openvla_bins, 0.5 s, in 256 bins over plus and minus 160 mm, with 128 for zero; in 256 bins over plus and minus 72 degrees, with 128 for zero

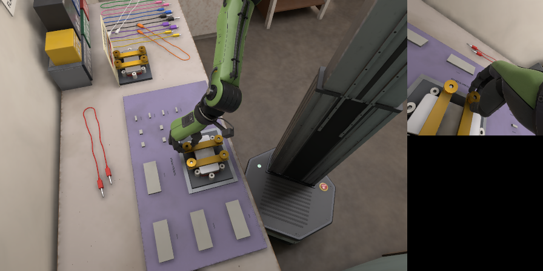R -50 33 744, 2 51 86, -99 13 -6, 17, tips 9 30 123, 25 61 125, 7 63 125, -10 41 57. Base. Camera 728, 1 -51 -86

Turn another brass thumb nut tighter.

127 129 128 127 157 179 0 131 132 123 127 125 126 128 127 127 128 130 127 128 128 128
